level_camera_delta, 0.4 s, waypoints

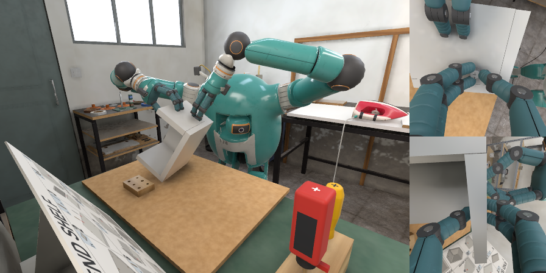R -98 144 692, 76 53 -38, 47 -85 -23, 11, tips 0 -14 145, 12 15 146, -12 15 146. L -22 156 693, -48 84 24, 41 -3 91, 3, tips 0 10 146, 12 -11 147, -12 -10 147. Base. Camera 391, -1 32 95, 100 3 0

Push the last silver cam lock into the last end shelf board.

R499499500500500500489t500530483i500477490m500476489 L501500500500500500504t500503500i500498500m500498500 B500500500
